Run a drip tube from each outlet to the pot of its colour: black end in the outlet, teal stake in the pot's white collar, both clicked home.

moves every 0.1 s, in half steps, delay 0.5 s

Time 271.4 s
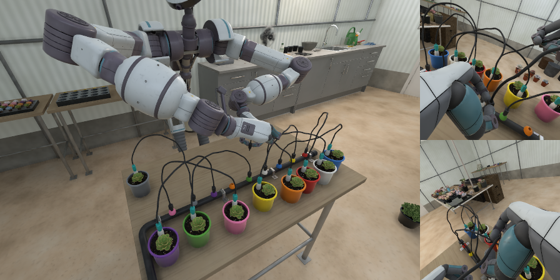C532 R541588399543564564583500445011t524536633i526580635m509554593e401508406 L540621427472570434408499538000t526456634i527428636m509444579e626565534

R401548541499528504500e397538548 L457520438498480500500e405592463
R404562543499528504500e389576553 L483522422498482500500t503476487i505524484
R406566542499528504500e385600564 L500516415498484500500t503475485i506525482
R410570542498528502500e394598569 L510514413498486500500
R413572539498528502500i500499500e408586570 L512516417500486500500
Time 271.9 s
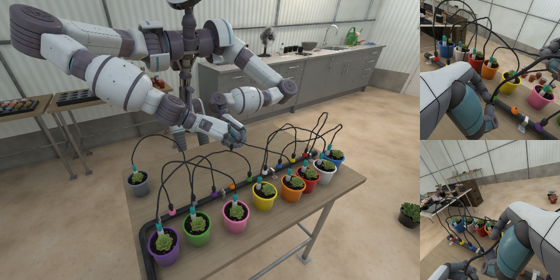C532 R514595410557566550566500425011t524536633i526580635m509554593e371504416 L519624428479570432404499527000t526456634i527428635m509444579e608593524

R417572538498528502500e423574570 L513514421498488500500t504474485
R417574538498528502500e432560568 L512514427498488500500
R416574541498528502500 L509524448500492500500
R416568541498530502500i502487494 L514528463500494500500t505471483i505523484e475518498
R418554540500528502500i503478491 L521532478e483528517
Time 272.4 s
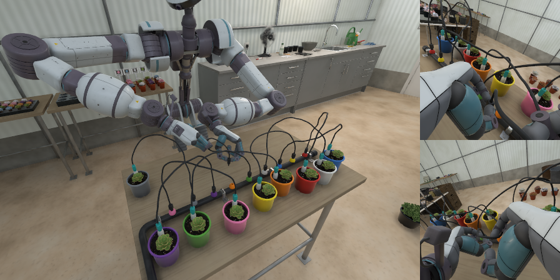C532 R491611421565568534545500411011t524536633i526581635m509554593e344522431 L517629408489569429401498513000t525456634i527428636m509444579e590606514

R429532534500526502500i503475489 L518528489t511463479i503516493e486530523
R458510517498518500500t500501500i501495498 L504518501500500502500t510477487i501507501e490520516
R485506507i499503502 Li501508500e493510509
Ri499505504 L500504500
Ri499504502 Lt512471482i503515494
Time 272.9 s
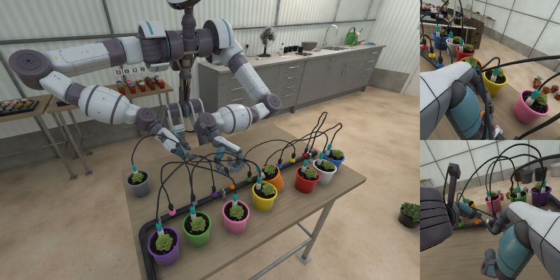C532 R472629429569570516523500403015t524536633i525587638m509554593e330536446 L518634395495569427400499506000t519455633i530442625m509444579e581607506

hold
Lt513471482i503515493
hold
R500500500 Lt509503502i497486510m500501503
Lm500501507
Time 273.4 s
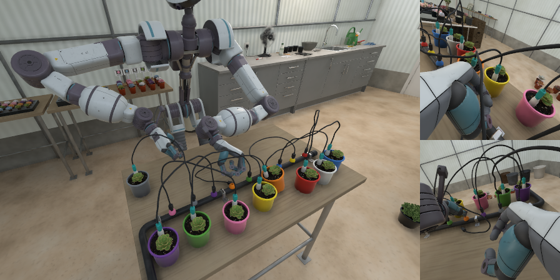C532 R464631432571570508513499401009t524537633i526579635m509554593e324537453 L519637394495569428400498506000t517451633i530443627m509444579e579611509

Lt509503501m500501509
Li498487508m500500508
L500500500t509503500m500500506
Lm500500504
Lt508503501
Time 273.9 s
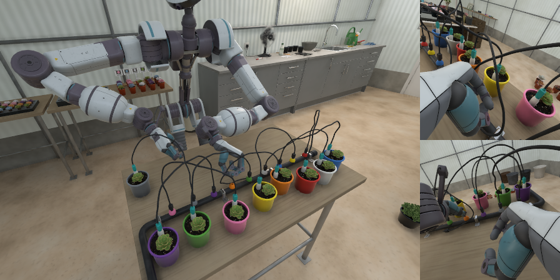C532 R464631432571570509513499401010t524537633i526580635m509554593e324538453 L519637395495569428400498506000t515446633i530448627m509445581e579611509

Li499487508m500500502
hold
Lt508504501i499486509
Li499486509
Lt507505501
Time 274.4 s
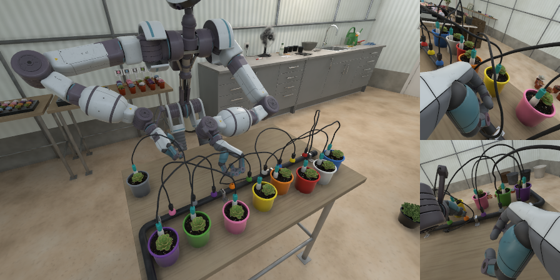C532 R464631432571570509513499401010t524537633i526580635m509554593e324538453 L519637394495569428400498506000t515446632i530447627m509446591e579611509

hold
hold
Li500486508
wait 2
Lt506506501i500486509
hold
Li501486509
Lt506505501i501487508
L498500502t503500499i501497501m500500499
L493496509504500497500t501502500i499498500
L487494518505500495500t501510500i498491500m499500500
L483496519t501515501i497486500m500500501
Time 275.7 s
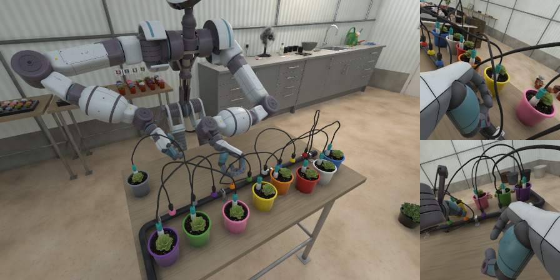C532 R464631432571570509513499401010t524537633i526580635m509554593e324538453 L519637394495569428400498506000t516449633i530440631m509446593e579611509

L480502515t501513501i497488501
L477504510t501506500i498494500
L473506507i498498500e474520502
L470508505t501500500e463530508
L466510502i499500500e462528504
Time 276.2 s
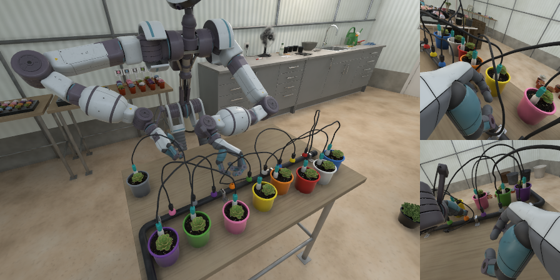C532 R464631432571570509513499401010t524537633i526580635m509554593e324538453 L518636397496570429400500506001t522457633i530426635m508446592e579612509

L467512499t501499500i499501500
L473514494
L484514487
L494512479
L498508476
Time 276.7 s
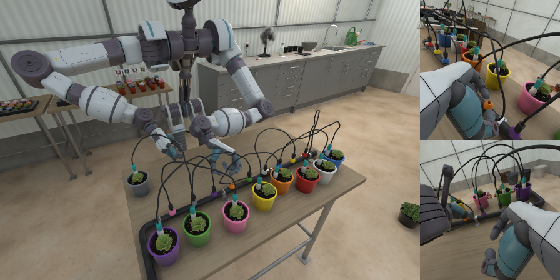C532 R464631432571570509513499401010t524537633i526580635m509554593e324538453 L511638399496571429400500506014t523466633i526417635m509446593e573616510

L500506476
L498504478
L501504482
hold
hold
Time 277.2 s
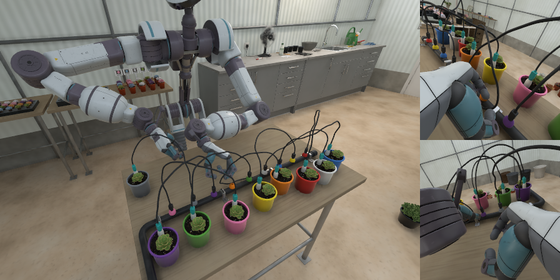C532 R464631432571570509513499401010t524537633i526580635m509554593e324538453 L506641396496571429400501506013t524465633i526418635m509446593e567619508

hold
L499500496t500499500i500501500e503494493
L501502492t500496500i500505500
L501502492
L501502494t500497500i500505500
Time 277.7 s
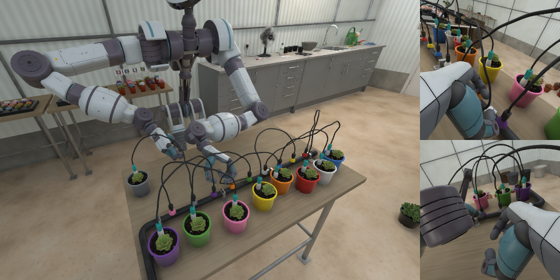C532 R464631432571570509513499401010t524537633i526580635m509554593e324538453 L506642392496571429400501506013t524465633i526418635m509446593e565618506

Lt500498500i500505500
Li500505500
Lt500497500i501505500
Lt500496500i501505500
Lt500496500i501505500
Lt500496500i500505500
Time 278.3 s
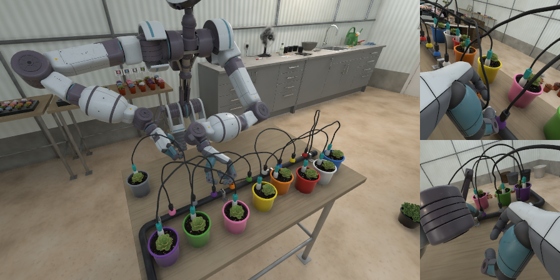C532 R464631432571570509513499401010t524537633i526580635m509554593e324538453 L506642391496571429400501506007t524462633i526423635m509446593e565617505

Lt500496500i500504500
Lt500495499i500505499
Lt500495499i501505499
Lt500498499i500501500
Lt501496498i501503498m500500499
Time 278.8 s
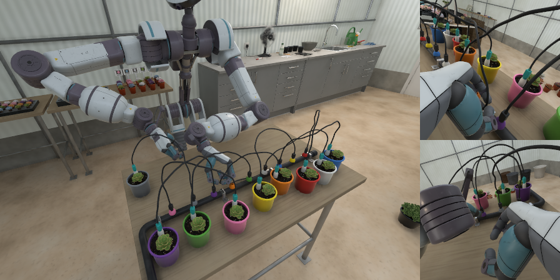C532 R464631432571570509513499401010t524537633i526580635m509554593e324538453 L506642390496571429400500506000t524457634i528431635m509446593e565617505

L499500504502502500500t501493497i501506497m500500496
L496496515502504502500t501491496i501508496
L494492523504506501500m500500496
L493490530506508499500m500500496
L493490530508510499500m500500496e520494509
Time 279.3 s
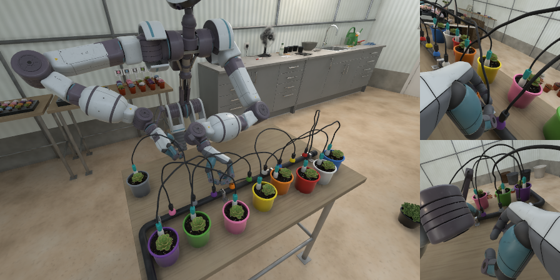C532 R464631432571570509513499401010t524537633i526580635m509554593e324538453 L506642390496571429400500506000t524455634i528434636m509446593e565617505

L493492530510510498500m500500496e521492507
L494490527512510498500m500500496e521490505
L496488527512512498500m500500496
L500486524516512497500m500500496
L500486524520514497500
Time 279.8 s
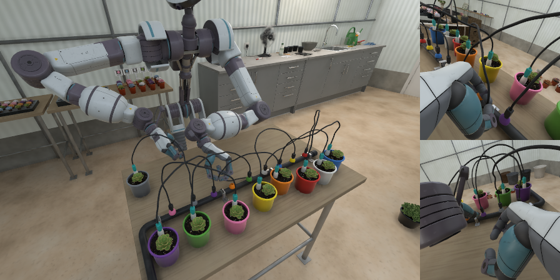C532 R464631432571570509513499401010t524537633i526580635m509554593e324538453 L505640395493573432401500510000t524454634i528435636m509445587e567618507

L502484522524514496500m500499498
L503482520528514495500
L503482520529514493500m500499499
L505484517531514491500e511472472
L507488515531512491500e507470468
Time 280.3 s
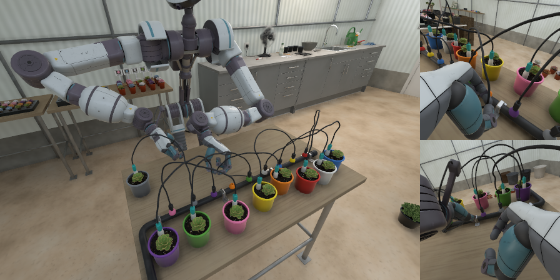C532 R464631432571570509513499401010t524537633i526580635m509554593e324537453 L504638403488580441402500520000t524454634i528435636m509445580e572615508

L508490513531510491500
L508494511531510491500e515450457
L510498509529510489500e536410437
L513496506527508489500e543384430
L515498508527506489500e532388436
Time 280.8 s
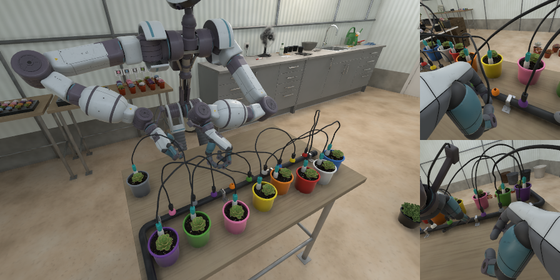C532 R464631432571570509513499401010t524537633i526580635m509554593e324538453 L505634409488592463405500532000t524454634i528435636m509444579e575610504

L513500508529506489500e519404446
L512500508527506491500e510418454
L513498506525504492500e505426459
L513498506523504490500e500436465
L513498506521504490500e495446470
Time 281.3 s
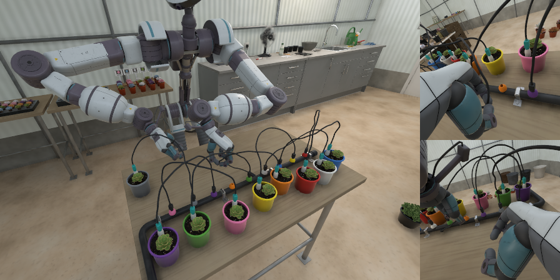C532 R464631432571570509513499401010t524537633i526580635m509554593e324538453 L508634412495599487408500539000t524454634i528435636m509444579e581594492

L509500505519502493500e494452475
L507502503513502496500e495466481
L504500501
L502500502502500500500
hold
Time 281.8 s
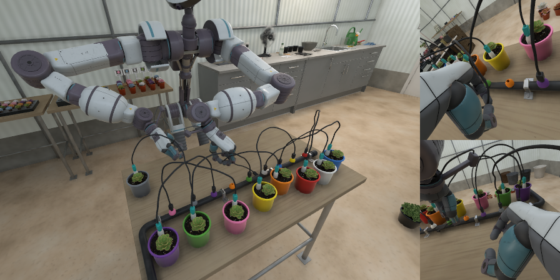C532 R464631432571570509513499401010t524537633i526580635m509554593e324538453 L511634415504600508410500543000t524454634i528435636m509444579e583573480

hold
hold
L496494501496502501500e503486495
L492490501492504501500e507476495
L490484504488504504500e512480502
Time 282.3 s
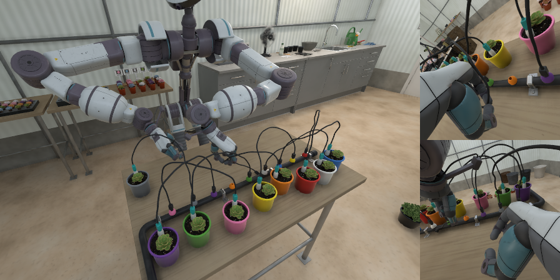C532 R464631432571570509513499401010t524537633i526580635m509554593e324538453 L513634416507599516410499544000t524454634i528435636m509444579e583566477

L490484504487504506500
L493482505485504507500
L492482503483504507500
L490480504483504509500
L488478504482506511500
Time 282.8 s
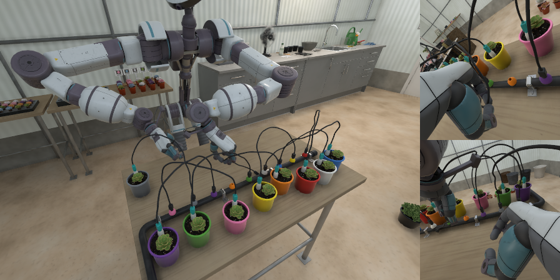C532 R464631432571570509513499401010t524537633i526580635m509554593e324538453 L512633416507599512411500546000t524454634i528435636m509444579e583564476

L491476506482506511500
L493476505480506512500
L494476503480506512500e528494522
L494476503480506514500e528494524
L492474501478506514500e529496526
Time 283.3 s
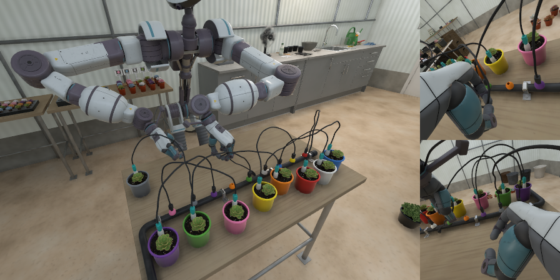C532 R464631432571570509513499401010t524537633i526580635m509554593e324538453 L509628417500600498413501549000t524454634i528435636m509444579e588563479

L494474501478506514500
L494474503478506514500
L496474503478506514500
L496474501478504516500
L498476500478504516500e528504532
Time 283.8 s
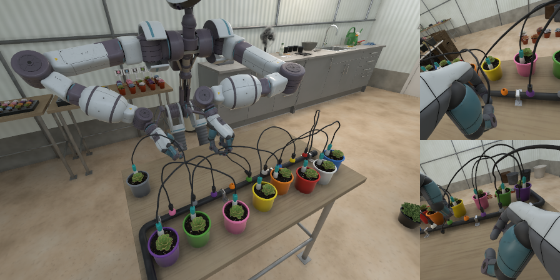C532 R464631432571570509513499401010t524537633i526580635m509554593e324538453 L507621417489598481415500553000t524454634i528435636m509444579e594562485

L498476500480504514500e526502532
L498476500480504514500e524504533
L498476498480504514500e522508533
L500480500480504514500e522512533
L500478498482504513500e519510531
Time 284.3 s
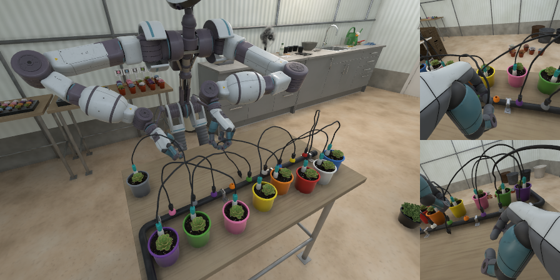C532 R464631432571570509513499401010t524537633i526580635m509554593e324538453 L505614416476590464418500557000t524454634i528435636m509444579e601563492

L500480500484504513500e517510530
L498480500484502513500e515510526
L500484500486502511500
L500484498488502510500
L500488500489502508500
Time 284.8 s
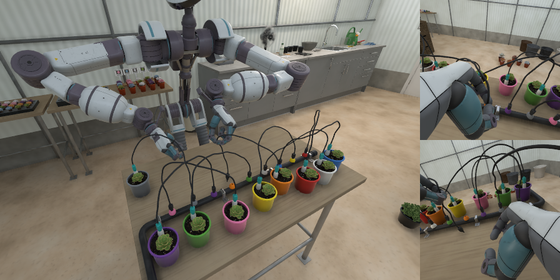C532 R464631432571570509513499401010t524537633i526580635m509554593e324537453 L504608416464579451420501560000t524454634i528435636m509444579e607565500

L500492500
hold
hold
hold
hold
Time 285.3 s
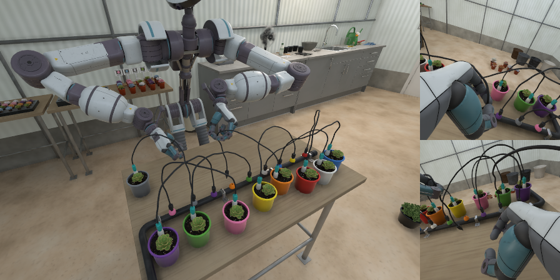C532 R464631432571570509513499401010t524537633i526580635m509554593e324538453 L504603415456569443421500561000t524454634i528435636m509444579e611567506

hold
hold
R510506500500506500500t500498500i500501500
R522512498500510500500t500496500i500504500e529520465
R534516498502514500500e543532452
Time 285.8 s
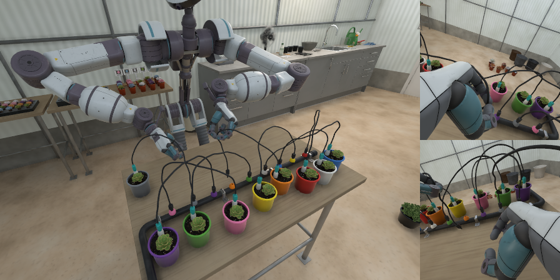C532 R464631432571570509513499401010t524537633i526580635m509554593e324538453 L503602415455567442421501562000t524454634i528435636m509444579e612568507

R540518495502518498500e548542449
R544518495500520498500e556552448 L500500500
R548520494500520498500e560558449
R551520491500522498500e565566453
R555520489500522498500e570570456
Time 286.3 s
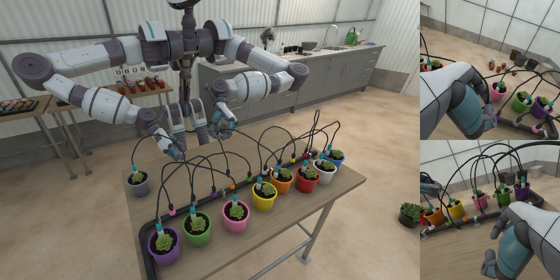C532 R467632432571570506508499400014t524534633i526583635m509554593e327539450 L503602415455568442421501562000t524454634i528435636m509444579e612568507

R555522489500524498500
R557520486498522498500
R558518484498522498500e580570468
R558516484498522498500e572576482
R555514487500522498500e566580493
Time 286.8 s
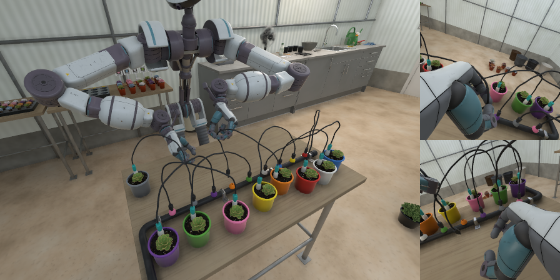C532 R479637429572569494491500400016t524533633i526584635m509554593e341552437 L503602415455568442421501562000t524454634i528435636m509444579e612568507

R552514485498520498500e559576500
R550512483498518498500e554572505
R548508482498516498500e547568512
R540508485500514498500e537564516
R532506486500510498500e530556519
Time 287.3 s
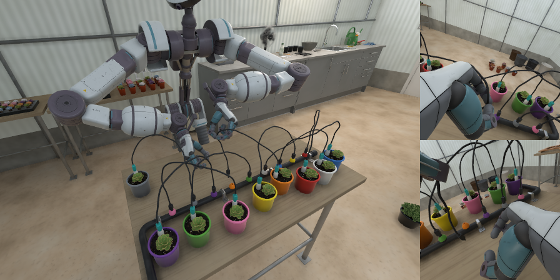C532 R493642424571567479472500404016t524533633i526584635m509554593e359570428 L504602415455568442421501562000t524454634i528435636m509444579e612568507

R519504491500506498500e516534513
hold
hold
hold
hold
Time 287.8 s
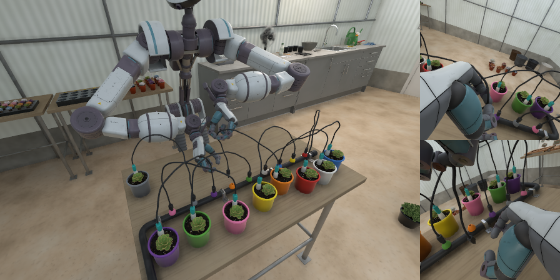C532 R504644420568566469459500409016t524533633i526584635m509554593e372587430 L504602415455567442421501562000t524454634i528435636m509444579e612568507

hold
R509502494492506501500e516526511
R520504486487510504500e530552523
R528508483485514505500e542566531
R531506479485514505500e543562529
R529504479486512502500e542548521
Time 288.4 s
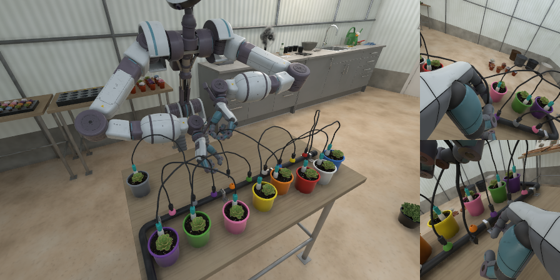C532 R506644419568566468457500410016t524533633i526584635m509554593e374591432 L503602415455567442421501562000t524454634i528435636m509444579e612568507

R527504479488508502500e536540520
R521502482e523530518
R518502487498502500500e515524516
R512500490e510512509
R509500494
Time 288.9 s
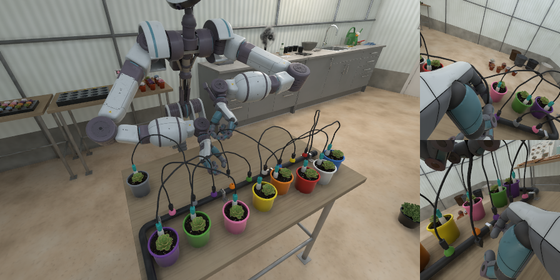C532 R510645415563564457451490414016t524533633i526584635m509554593e381602436 L504602415455567442421501562000t524454634i528435636m509444579e612568507

hold
hold
hold
hold
Rt500503500i500497500
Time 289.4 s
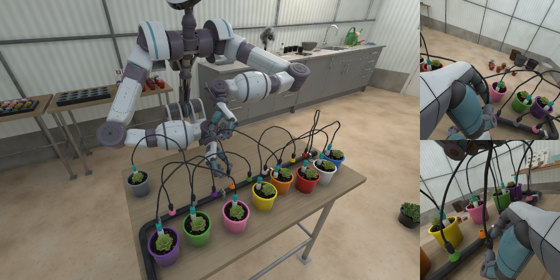C532 R515646410561563451447486416016t524533633i526584635m509554593e387609440 L503602415455568442421501562000t524454634i528435636m509444579e612568507

Rt500505500i500495500
Ri500495500
Ri501495500
Ri501495500
Rt500501500i501495500
Rt500502500i500495500
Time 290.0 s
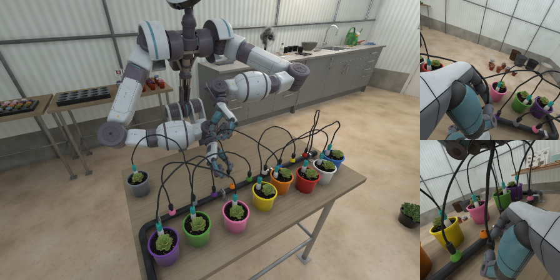C532 R516646410561563451447485416013t524534633i526582635m509554593e387609440 L503602415455567442421501562000t524454634i528435636m509444579e612568507

Rt500503500i500495500
Rt500504500i500495500
Rt500499500i500499500
Rt500503498i500497498m500500498
Rt501507497i502494496m500499496
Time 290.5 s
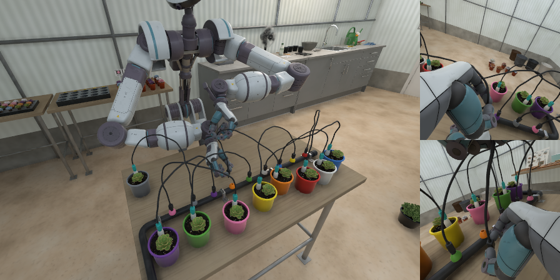C532 R516646410561563451447485416005t524538633i527574635m509554593e387609440 L503602415455567442421501562000t524454634i528435636m509444579e612568507

R500500498t501510496i502491495
Rm500500496
Rt501509497i501490495m500500496
Rm500500496
Rm500500496
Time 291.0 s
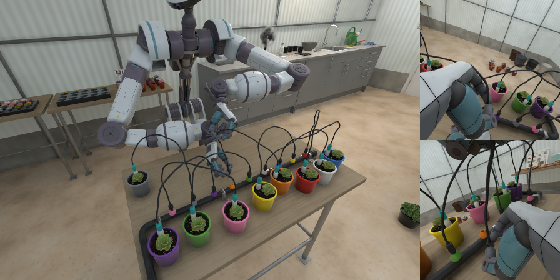C532 R516646410561563451447485416002t524540633i527571635m509554592e387609440 L503602415455567442421501562000t524454634i528435636m509444579e612568507

Rm500500496
hold
Rm500500496
hold
hold
